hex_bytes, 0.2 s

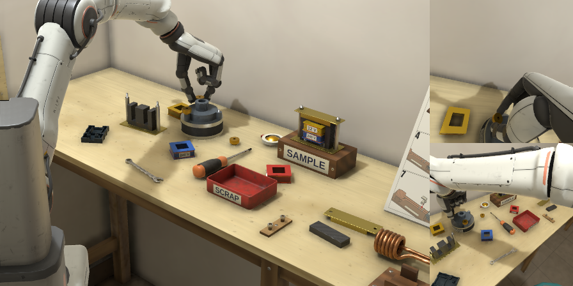R -36 715 1782, 0 100 0, 94 0 34, 8, tips 22 45 176, 22 87 178, 9 62 98, -14 57 87, -30 57 78. Base. Camera 799, 0 43 90, 100 -1 0

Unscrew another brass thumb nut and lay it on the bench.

8017F77FF8197E6470FFF8018118008008008008018047D780180D7DE8018097E5800800800
